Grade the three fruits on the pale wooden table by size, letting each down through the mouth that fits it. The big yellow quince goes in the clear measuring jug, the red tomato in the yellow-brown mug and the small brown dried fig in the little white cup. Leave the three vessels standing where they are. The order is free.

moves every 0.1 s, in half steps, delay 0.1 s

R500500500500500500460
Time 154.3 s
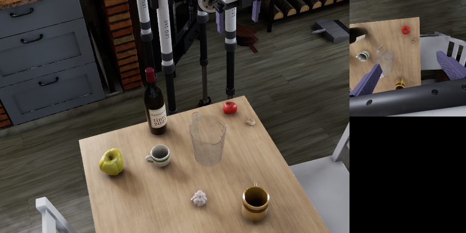C546 R534688518500600500590500543110e595661577

R503510499500504500460
R505526497500508500460
R509550492500518500460
R514574488500526500460
R518596485500534500500e528568490
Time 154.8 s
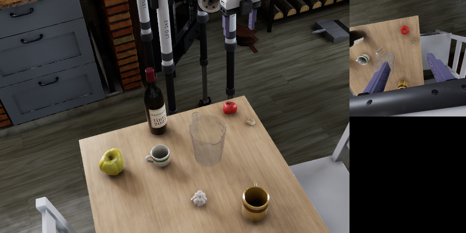C546 R536697517500600500595500532070e598668575

R520608483500538500500e523552505
R520612483500540500500e519542512
R522612484500538500500e519554506
R520612483500540500500e520570498
R520612483498540499500e518576497
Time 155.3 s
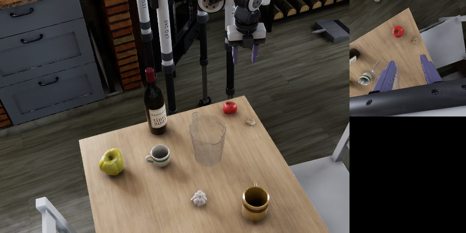C546 R541726513500600501600500498049e604683576

R520612483498540499500e516576501
R521612486500538500500e512574502
R522612484500538500500e508568502
R520612483498540499500e506562506
R519606485498538499500
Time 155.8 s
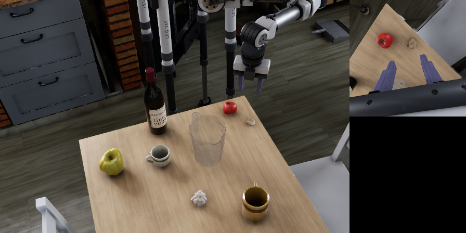C546 R545752509500600501594501467049e606698576

R517600487500536500500
R514584490500530500500
R509560492499522497500
R505532497498512499500
R503512499
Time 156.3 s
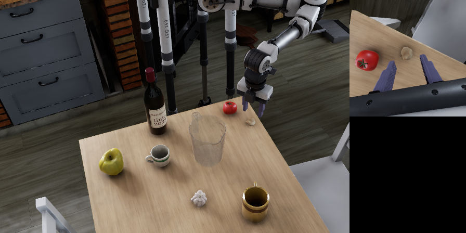C546 R549773507500600500582500443049e606711577

R502504501500500500500
R500500500
hold
R498504499500504500500
R497514501500512500497
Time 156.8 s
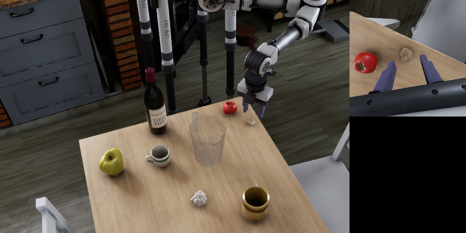C546 R549774507500600500581500442049e606712577

R495524503500522500500e497502495
R497528501500528500500
R497532501500528500500
R500534500500524500497
R500534500500518500500
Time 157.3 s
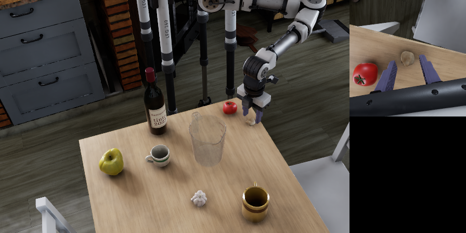C546 R548781507500600500567500426043e606714576

R500528500500508500497
R499518502
R500508500500500500497
hold
R500500500500500500497
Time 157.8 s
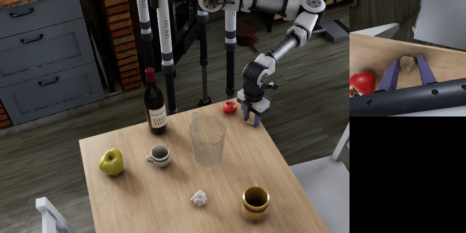C546 R548785507500600500564500423037e606716576

hold
R500500500500500500497
hold
R500500500500500500497
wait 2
R500494500
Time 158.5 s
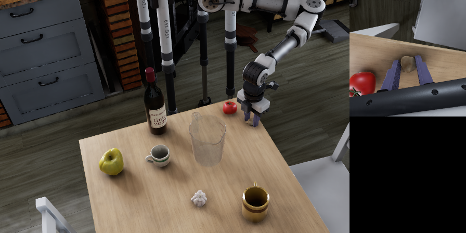C546 R548785507500600500564500423030e606716576

R500482500
R498464499
R495440496
R483422493e498458480
R469408484e496448467
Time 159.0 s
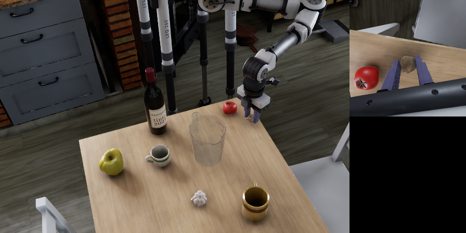C546 R548776507500600500564500423030e606710575

R454406479
R440410470
R428420464
R417432458e459462411
R411442457e453460411
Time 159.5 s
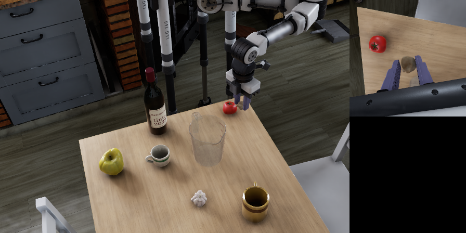C546 R534754500500600500564500423030e599699557

R407448455
R405458455
R402466452
R401474449e425478419
R399482448e420480424
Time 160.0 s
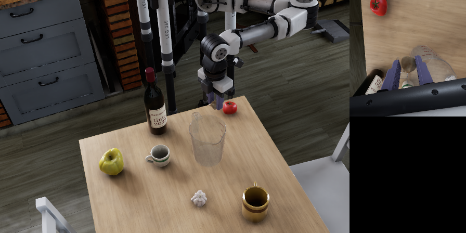C546 R510743488501600501564500423030e583692534

R398490450e416488429
R398502450e412498434
R398514450e408504439
R402528452499500502500e408512445
R410546454e416522454
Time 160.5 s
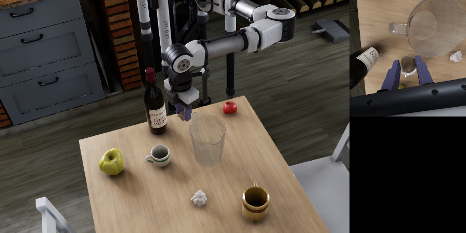C546 R484743475501600501564500423030e560692517

R422568460e429534465
R440582470e443542473
R462586479e465542485
R481576488
R492558493
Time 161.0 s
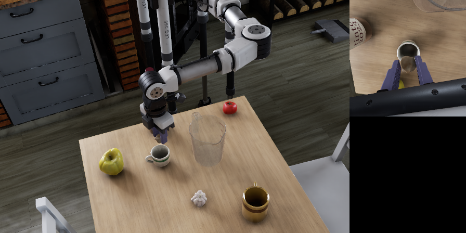C546 R468761466500600501564500423030e546701511

R497536497
R500516500
hold
hold
R500500500
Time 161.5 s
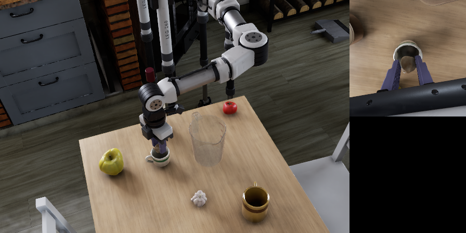C546 R468767466500600500564500423030e546704511

R500504500
R502510501
R502516501
R502516501
R500512500500500500512
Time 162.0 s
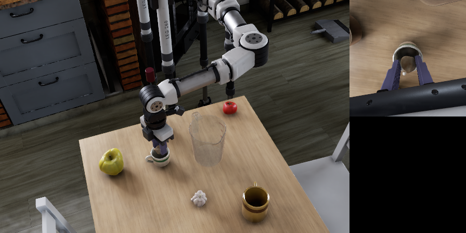C546 R468770466500600500564500423030e546705511

R500508500
R498506499
hold
hold
hold
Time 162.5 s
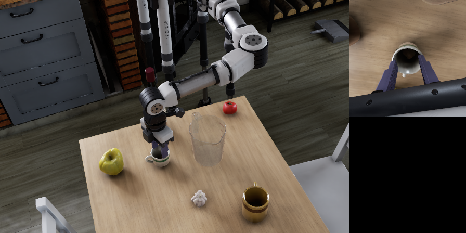C546 R468771466500600500564500423042e546706511

hold
hold
hold
R500486500500498500540
R496472501500496500540
R473462498499492502540e477480493
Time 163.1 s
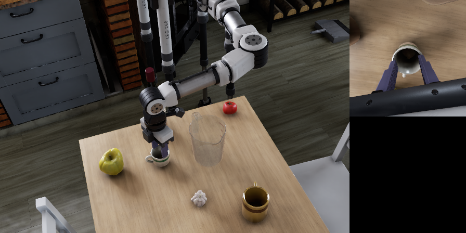C546 R468769466500600500565500424042e546705511

R445464495499486502540e452480487
R419470491497480501540e430480484
R403478490497476501530e414486485
R395484487497476503500
R392490488497476503500
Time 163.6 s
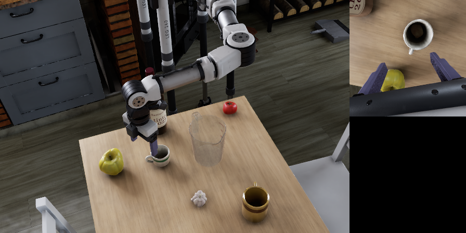C546 R450762464499600499576500435094e528701507

R401498489497478503500
R413506491497480501500
R439512493497484501500e440500504
R461514496497490501500
R484510497497494501500
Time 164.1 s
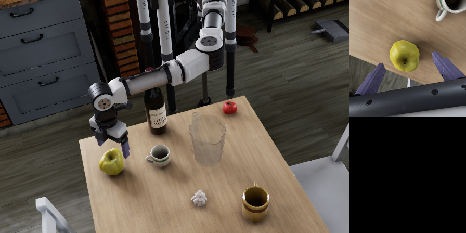C546 R429762461498600496586500449094e509702507

hold
R501500498
hold
R500502500
R498512499
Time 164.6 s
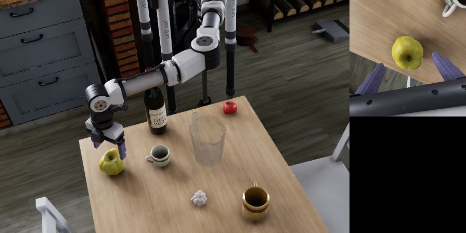C546 R428763461497600495587500450094e508702507

R497524497500500500497
R497540497
R497552497
R498548499
R498536499500500500497
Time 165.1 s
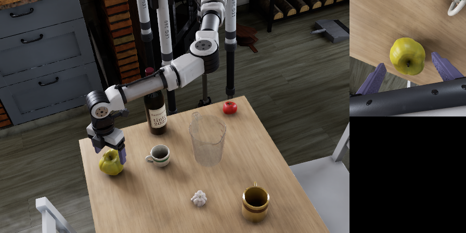C546 R427772460497600496587500450091e507708507

hold
R500506500500500500497
hold
R500500500500500500497
hold
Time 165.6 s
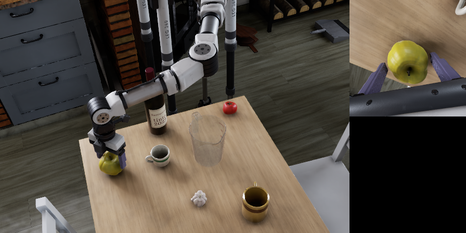C546 R427775460497600496587500450082e507709507

R500500500500500500497
hold
R500500500500500500497
hold
R500500500500500500497
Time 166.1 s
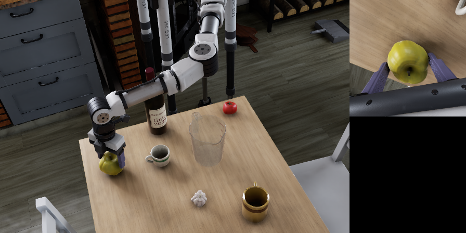C546 R427775460498600496587500450076e507709507

hold
R500500500500500500497
R501490498500500500497
R503476499500502500497
R516454501500504500500e520470496
R538436506500508500497
R563428508500512500500
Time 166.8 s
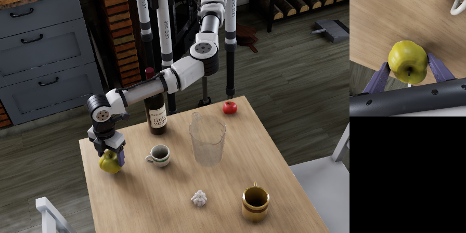C546 R429770461498600496586500449074e511705507

R583428510500514500497
R596432510503516499500e594466503
R601434512503516499500e597460510
R603436512503516499497e596462516
R605442513503516499500e591472519
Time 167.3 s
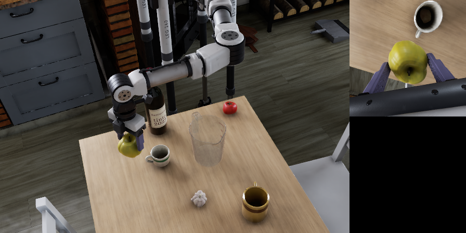C546 R451752463497600497578500438074e535696508

R606442511503516499500e591472525
R606444511501516498500
R607448514501516498500
R610450512503516497500e584480540
R611454513503516499500e581480543
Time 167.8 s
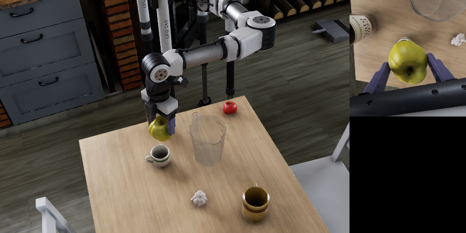C546 R478739467498600498569500428073e557690516

R611458513501516498500e578484546
R607472514501514498500e573492547
R596486510503512499500e562496543
R569502508503510499500e545506531
R541516505501508498500
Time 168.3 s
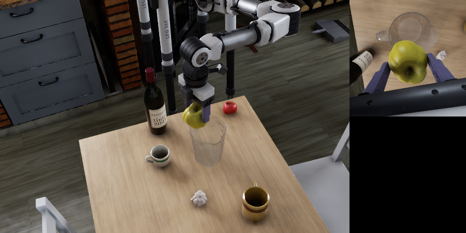C546 R502732470499600500560500420073e572688526

R516518501
hold
hold
hold
hold
R500510500
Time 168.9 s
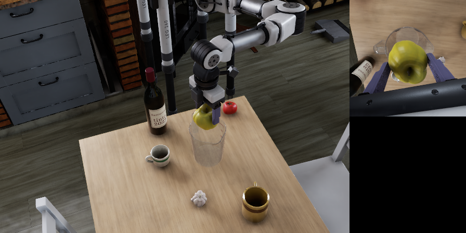C546 R508735470500600500557500418073e576690528

R500524500
R502540501
R502550501
R500556500e503522499
R500558500
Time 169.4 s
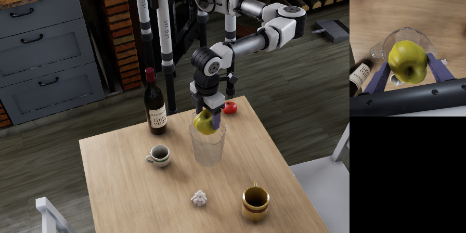C546 R508744470500600500557500418073e577696528

R500554500
R500550500
R500548500
R500548500
R500550500e502522501
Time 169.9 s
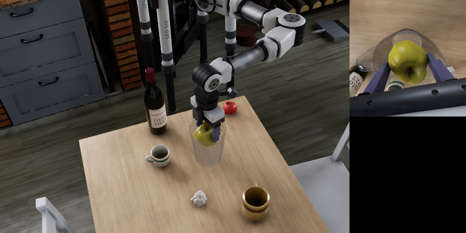C546 R508758470500600500557500418073e577703528

R500548500e501516498
R500538500
R500528500500500500504
R500516500
R500508500
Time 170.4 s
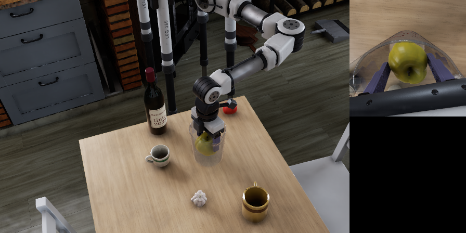C546 R508768470500600500557500418073e577706528

hold
hold
hold
hold
hold
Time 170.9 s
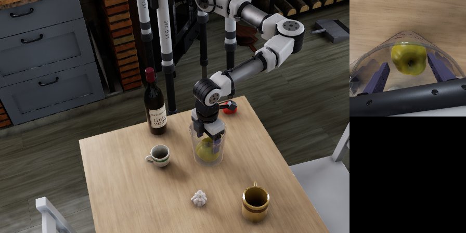C546 R508769470500600500557500418076e577707528

hold
hold
hold
R500498500500500500495
hold
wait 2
